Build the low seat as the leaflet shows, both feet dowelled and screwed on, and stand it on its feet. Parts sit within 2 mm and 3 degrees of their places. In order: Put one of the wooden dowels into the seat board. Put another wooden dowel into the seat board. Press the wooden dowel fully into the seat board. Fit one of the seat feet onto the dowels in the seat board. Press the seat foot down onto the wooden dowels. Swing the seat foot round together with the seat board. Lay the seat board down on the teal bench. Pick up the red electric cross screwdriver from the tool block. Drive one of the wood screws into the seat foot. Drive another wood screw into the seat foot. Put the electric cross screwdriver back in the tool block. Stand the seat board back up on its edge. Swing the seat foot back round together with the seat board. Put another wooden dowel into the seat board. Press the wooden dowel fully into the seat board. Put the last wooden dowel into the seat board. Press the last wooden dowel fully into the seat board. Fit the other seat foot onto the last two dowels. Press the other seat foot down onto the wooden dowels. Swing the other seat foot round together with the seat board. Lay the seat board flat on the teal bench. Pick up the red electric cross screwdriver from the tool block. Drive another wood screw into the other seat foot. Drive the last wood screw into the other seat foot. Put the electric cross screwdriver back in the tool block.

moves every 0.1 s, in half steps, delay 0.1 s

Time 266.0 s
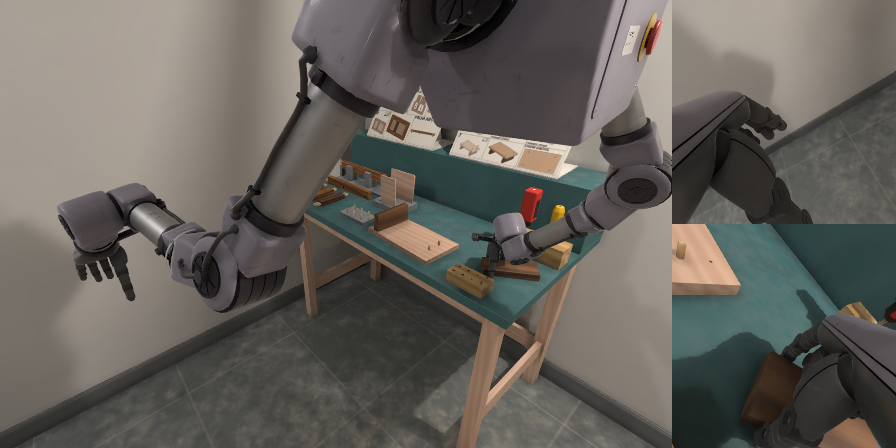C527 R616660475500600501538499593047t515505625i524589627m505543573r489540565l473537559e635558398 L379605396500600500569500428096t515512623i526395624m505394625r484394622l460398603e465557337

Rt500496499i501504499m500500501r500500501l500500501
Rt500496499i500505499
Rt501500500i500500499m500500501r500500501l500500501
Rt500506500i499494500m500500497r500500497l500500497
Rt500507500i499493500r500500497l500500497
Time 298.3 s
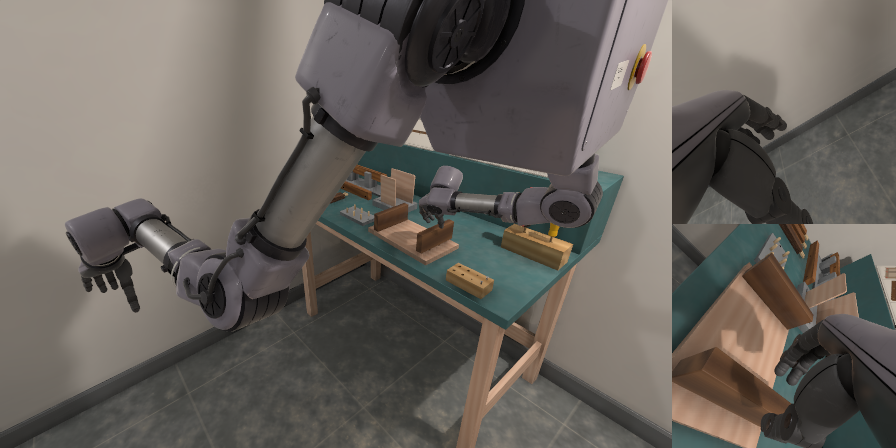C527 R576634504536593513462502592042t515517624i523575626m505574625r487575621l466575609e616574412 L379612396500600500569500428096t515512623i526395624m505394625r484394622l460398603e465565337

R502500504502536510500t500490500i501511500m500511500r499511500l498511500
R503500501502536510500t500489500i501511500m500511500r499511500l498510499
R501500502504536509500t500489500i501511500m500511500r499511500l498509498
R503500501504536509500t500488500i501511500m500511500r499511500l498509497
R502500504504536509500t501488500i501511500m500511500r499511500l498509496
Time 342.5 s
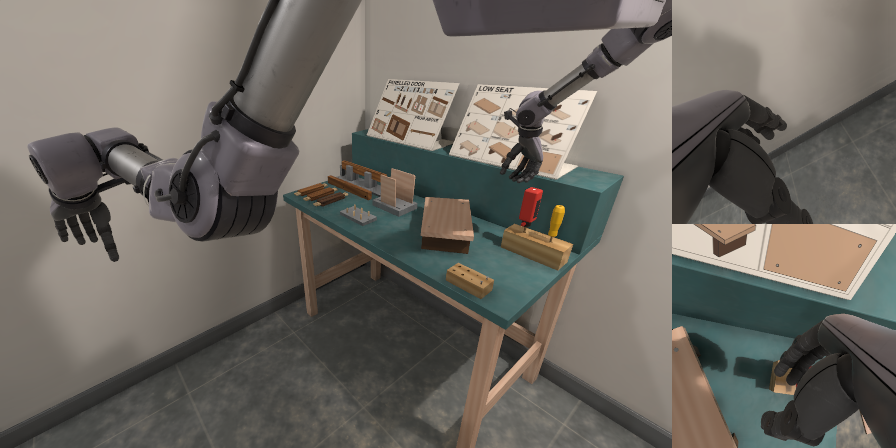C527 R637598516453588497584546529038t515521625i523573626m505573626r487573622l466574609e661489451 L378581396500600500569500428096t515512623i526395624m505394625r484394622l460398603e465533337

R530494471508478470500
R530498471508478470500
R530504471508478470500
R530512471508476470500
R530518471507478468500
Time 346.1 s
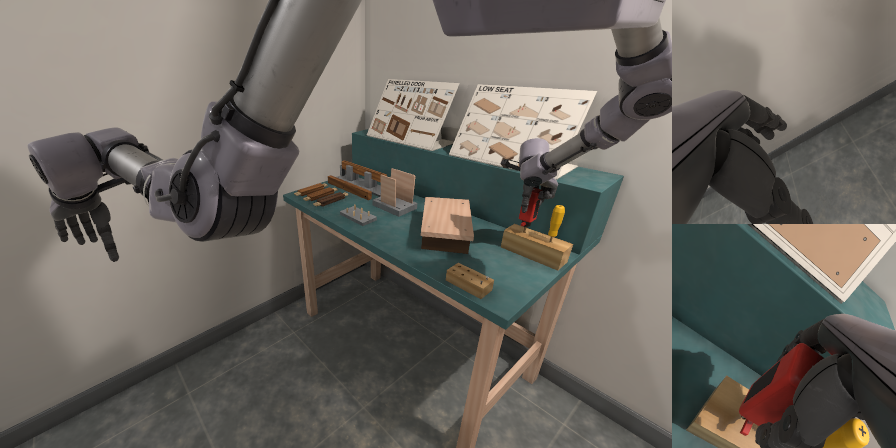C527 R653621504500600500579500562061t515509624i524585625m505585625r489540566l473538560e648523425 L378581396500600500569500428096t515512623i526395624m505394625r484394622l460398603e465533337

hold
Rt500502500i500498500m500498500
Rt500505500i500495500m500495500
Rt500505500
Rt500505500i500495500m500495500
Rt500504500i500495500m500495500
Rt500504500i500495500m500495500
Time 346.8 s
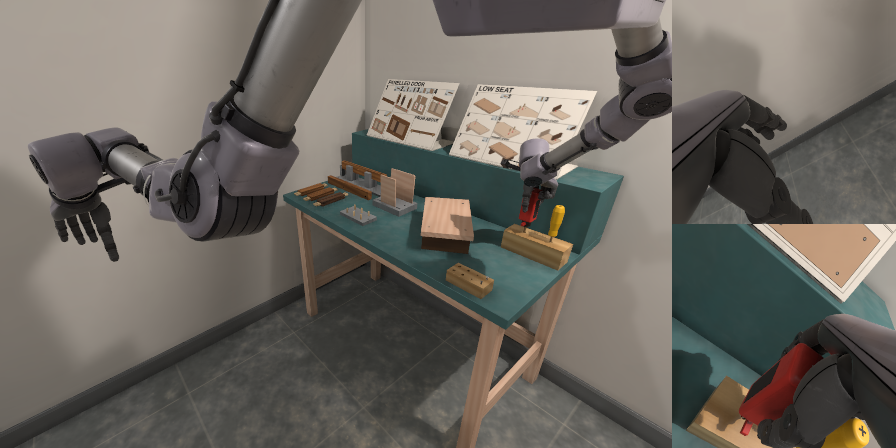C527 R653621504500600500579500562052t515513624i523580625m505580625r489540566l473538560e648523425 L379581396500600500569500428096t515512623i526395624m505394625r484394622l460398603e465533337

Rt500504500i500495500m500495500
Rt500504500i500495500m500495500
Rt500504500i500495500m500495500
Rt500504500i500498500m500495500
Rt500506499i500497499m500497499
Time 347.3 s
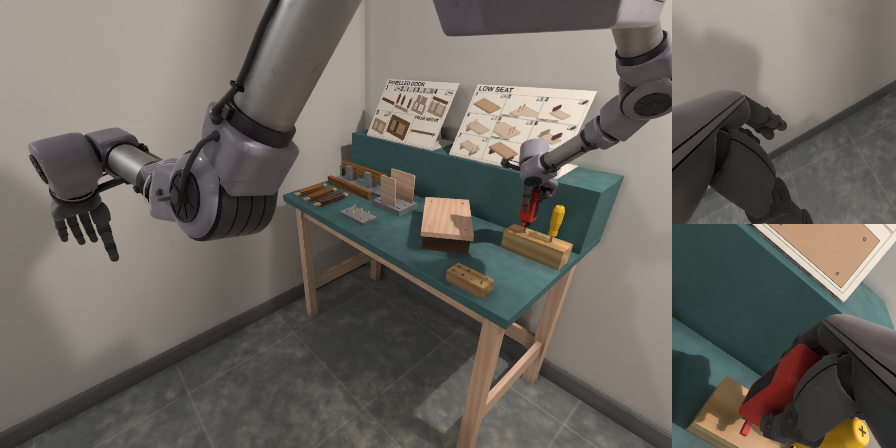C527 R653621504500600500579500562039t515518625i523573626m505573626r489540566l473538560e648523425 L379581396500600500569500428096t515512623i526395624m505394625r484394622l460398603e465533337

Rt501520496i499491498m500492497r500500498l500500498
Rt503532490i499484496m500486494r500500497
Rl500500497
Rt502523494i499488498m500489497r500500497
Rr500500497l500500498
Ri499488497l500500498
Rm500489496r500500497l500500498
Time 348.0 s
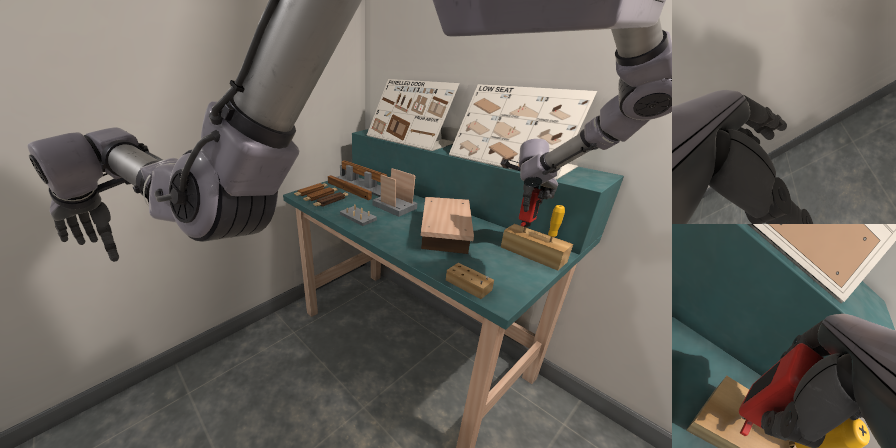C527 R653622504500600500579500562036t515521624i523572625m505572625r489540562l473538556e648523425 L379581396500600500569500428096t515512623i526395624m505394625r484394622l460398603e465533337

hold
R500498500r500501497l500501498
R500484500
R500468500
R503452501t503527492i499486497m500487496r500501498l500501498
R503444501t503530490i499485496m500486495
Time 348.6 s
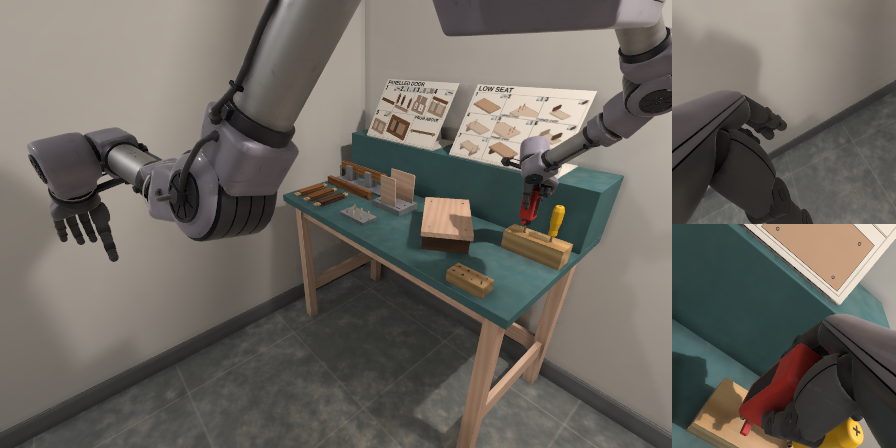C527 R652619504500600500579500562036t515521624i523572625m505572625r488541558l473538553e651521425 L378581396500600500569500428096t515512623i526395624m505394625r484394622l460398603e465533337

R501438502t504533489i499483496m500484494r500501498
R501440502r500501499l500501499
R501440502
R497440497
R476452476500496500500
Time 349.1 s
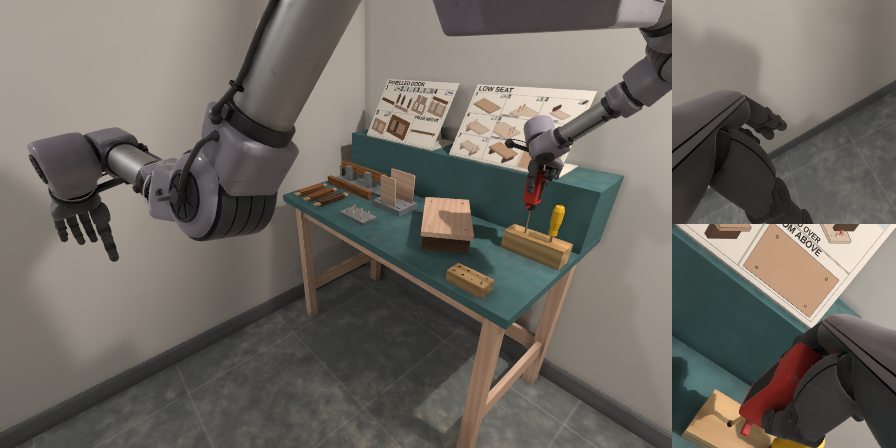C527 R653604504500600500579500562036t515521624i523572625m505572625r488543556l472540551e662504430 L378581396500600500569500428096t515512623i526395624m505394625r484394622l460398603e465533337

R453472451500494500500
R435490431500492500500
R428502425501490502500
R425508422501488502500
R423510419501488502500
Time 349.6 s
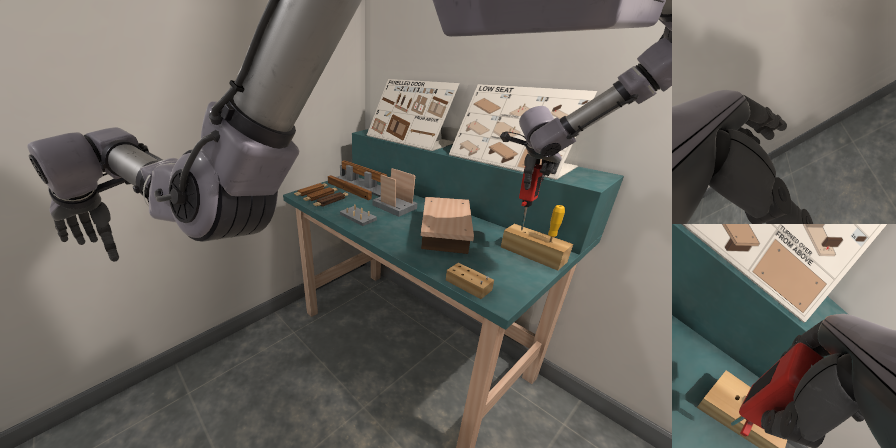C527 R643597493500600501576499565036t515521624i523572625m505572625r488543556l472540551e666500426 L378581396500600500569500428096t515512623i526395624m505394625r484394622l460398603e465533337

R422508421501488502500
R425508422501490502500
R424508421502490504500
R423510419502488504500
R424508421501488502500
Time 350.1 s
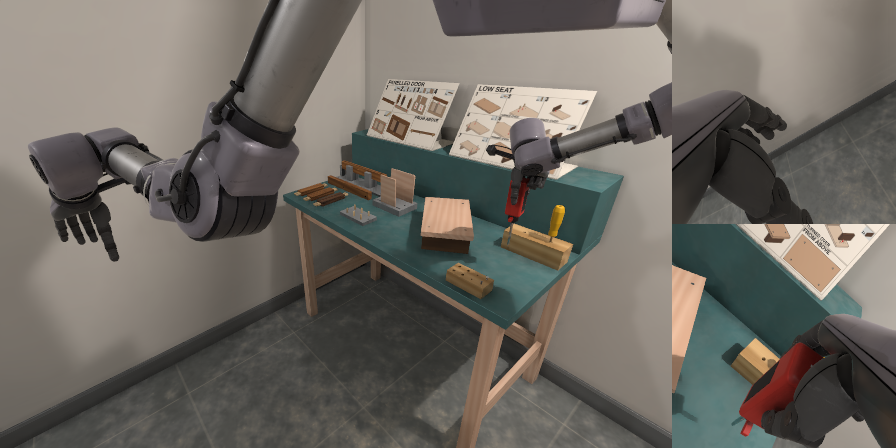C527 R621600471499600502568499573036t515521624i523572625m505572625r488543556l472540551e655517396 L378581396500600500569500428096t515512623i526395624m505394625r484394622l460398603e465533337

R426508424501490502500
R429514427501490502500
R442522436501490502500
R465526463501494502500
R487526486
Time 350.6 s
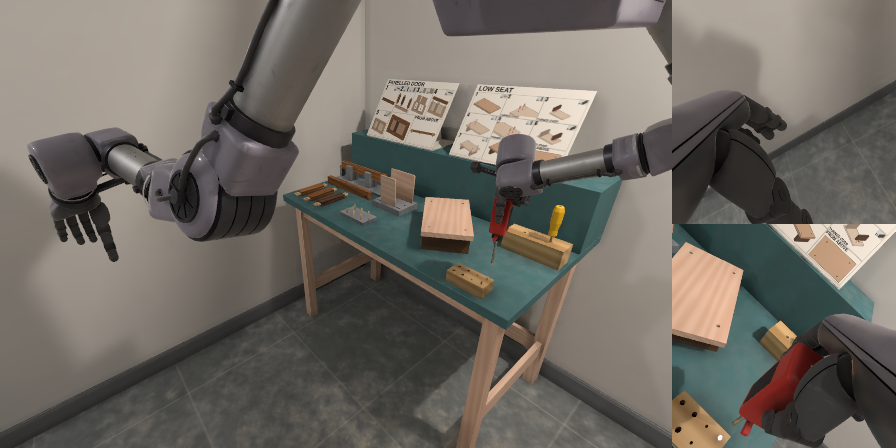C527 R603604452498600503561499579036t515521624i523572625m505572625r488543556l472540551e632524369 L378581396500600500569500428096t515512623i526395624m505394625r484394622l460398603e465533337

R500516500
R503506501
hold
hold
R503502501
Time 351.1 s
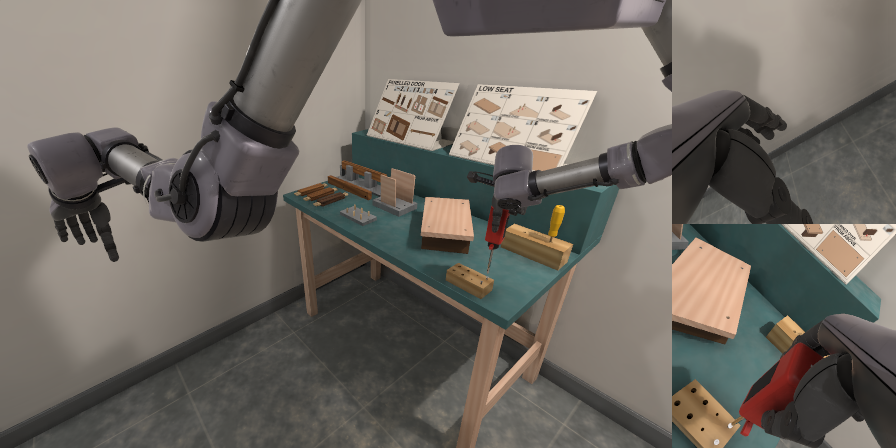C527 R601608450497600503560499580036t515521624i523572625m505572625r488543556l472540551e630525368 L378581396500600500569500428096t515512623i526395624m505394625r484394622l460398603e465533337

R503506501
R503508501501500502500
R503508501
R503508501
R503506501
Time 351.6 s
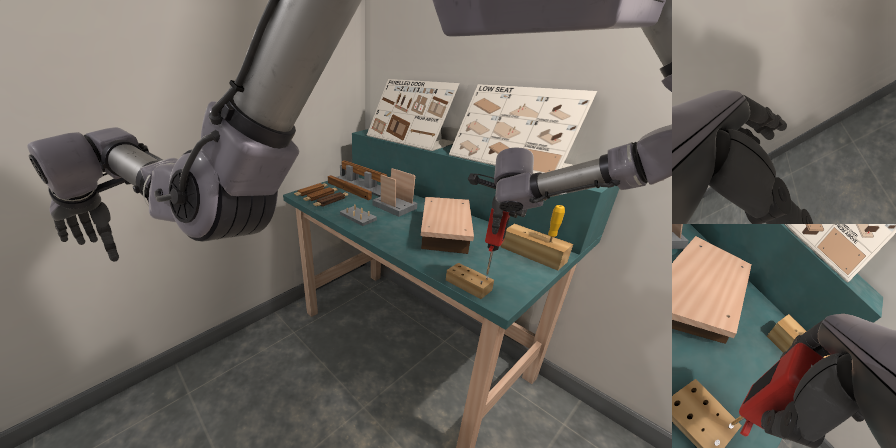C527 R602609450496600503560500580036t515521624i523572625m505572625r488543556l472540551e630525368 L378581396500600500569500428096t515512623i526395624m505394625r484394622l460398603e465533337

R500506500
R500504500
R500504500
R500504500
R500506500
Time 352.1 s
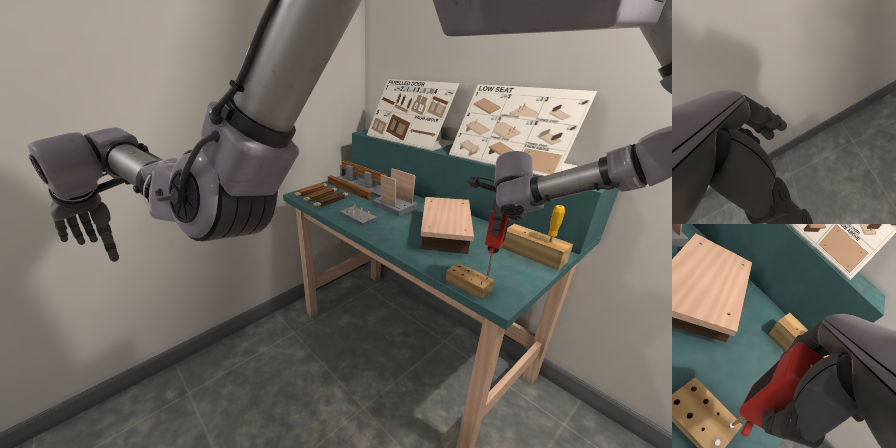C527 R602611450496600503560500580036t515521624i523572625m505572625r488543556l472540551e630526369 L378581396500600500569500428096t515512623i526395624m505394625r484394622l460398603e465533337

R500506500
hold
hold
hold
hold
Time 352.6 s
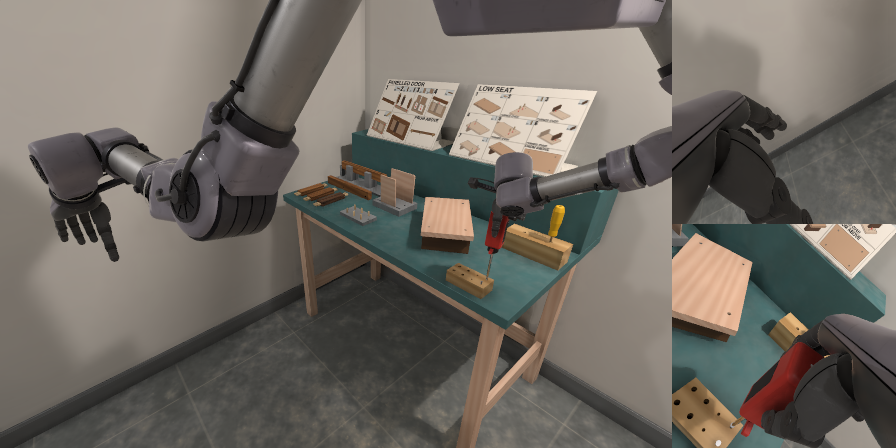C527 R602612451496600504560500580036t515521624i523572625m505572625r488543556l472540551e630526369 L379581396500600500569500428096t515512623i526395624m505394625r484394622l460398603e465533337

R501496497
R501486497
R500476500
R499466503
R500466500
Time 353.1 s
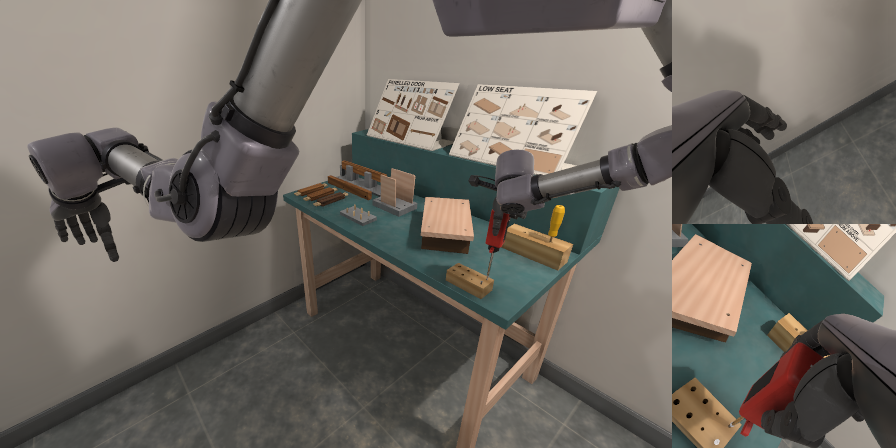C527 R602609450496600503560500580036t515521624i523572625m505572625r488543556l472540551e630525368 L379581396500600500569500428096t515512623i526395624m505394625r484394622l460398603e465533337

R500464500
R502462499
R501456502
R500450504
R499446516500502500500
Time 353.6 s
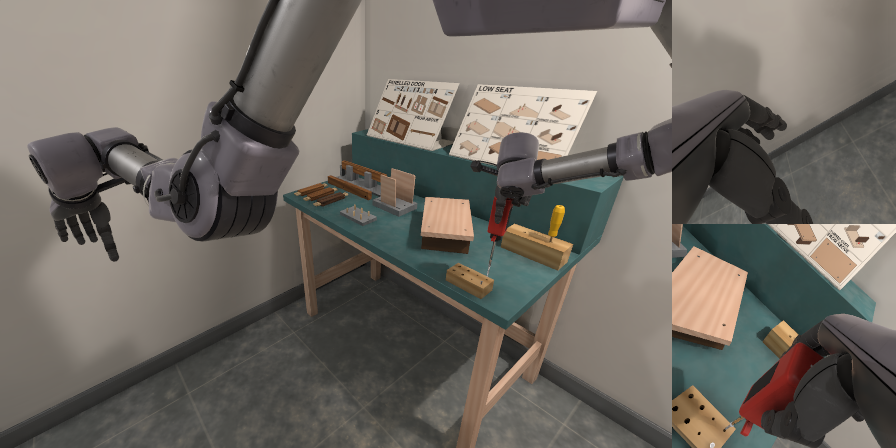C527 R602601450496600504560500580036t515521624i523572625m505572625r488543556l472540551e632523366 L378581396500600500569500428096t515512623i526395624m505394625r484394622l460398603e465533337

R500454548500506500500
R501466583500512500500
R500474606500514500500
R499478608500516500500
R501478607500516500500
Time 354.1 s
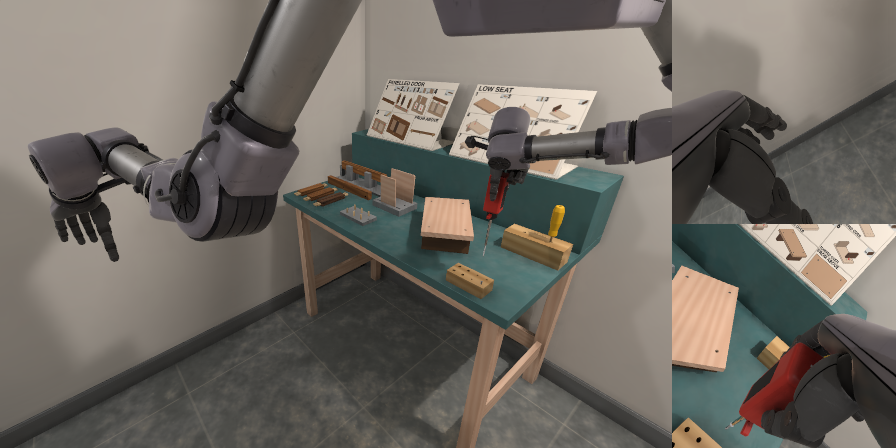C527 R602590465496600504566500575036t515521624i523572625m505572625r488543556l472540551e638527381 L379581396500600500569500428096t515512623i526395624m505394625r484394622l460398603e465533337

R501476607499514498500
R500478606499514498500
R499480604502514499500
R501486598502514499500
R502494585500512500500
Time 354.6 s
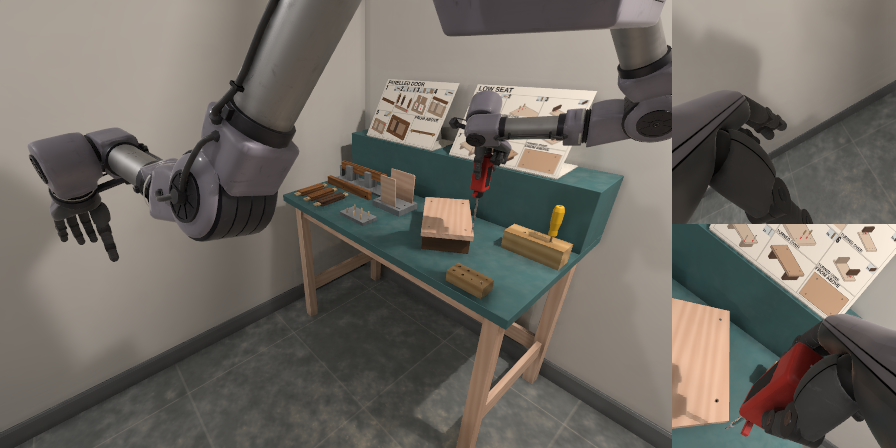C527 R602586492496600504575500566036t515521624i523572625m505572625r488543556l472540551e641530413 L378581396500600500569500428096t515512623i526395624m505394625r484394622l460398603e465533337

R499510551500508500500
R500520520
R500518500
hold
hold
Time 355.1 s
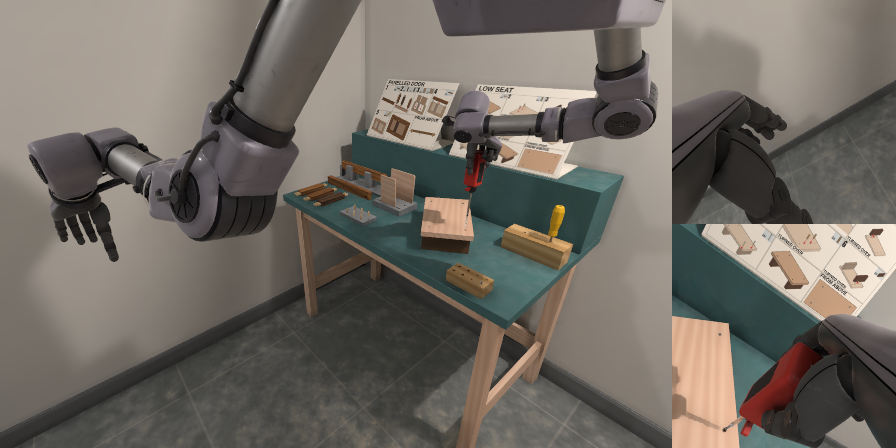C527 R602588503497600504579500561036t515521624i523572625m505572625r488543556l472540551e637532423 L378581396500600500569500428096t515512623i526395624m505394625r484394622l460398603e465533337

hold
R500504500
R500508500
R502508499499500498500
R502508499t502533489i499482495
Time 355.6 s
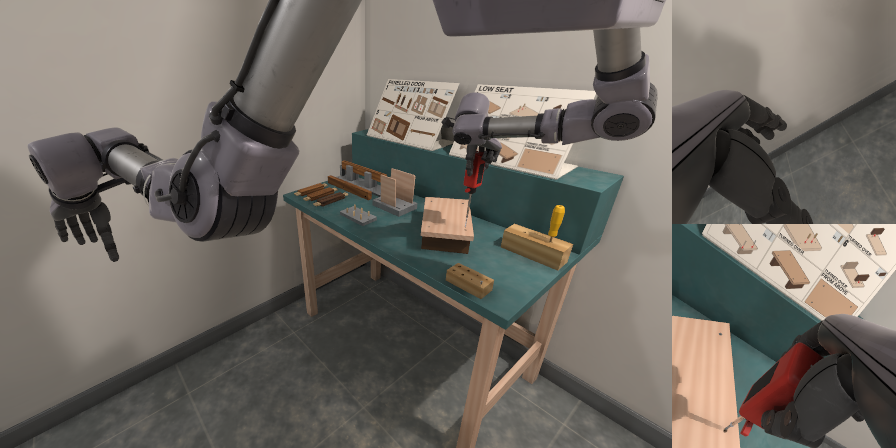C527 R602589503497600504579500562036t515521624i523572625m505572625r488543556l472540551e636532422 L378581396500600500569500428096t515512623i526395624m505394625r484394622l460398603e465533337

R500510500
R500512500
R500512500
R500514500
R499518498 L500500500
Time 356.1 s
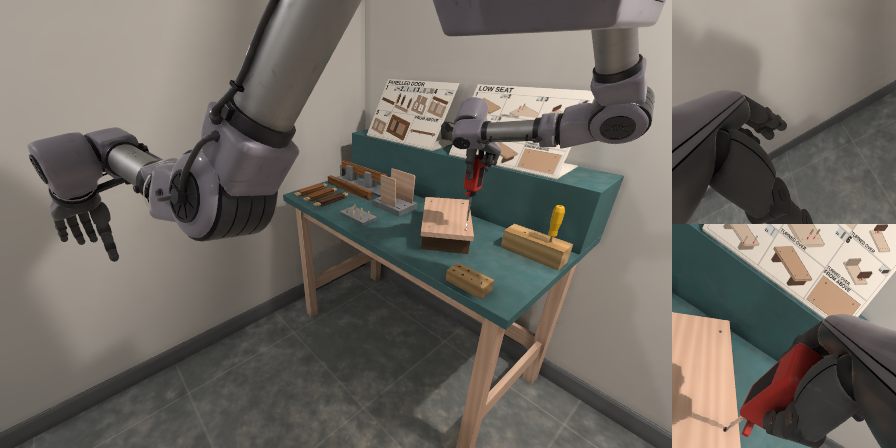C527 R603592503497600504579499562036t514521624i523572625m505572625r488543556l472540551e635533421 L379581396500600500569500428096t515512623i526395624m505394625r484394622l460398603e465533337

R500522496
R501528493t505533489m500484495
R502532490
R501534488
R499514498
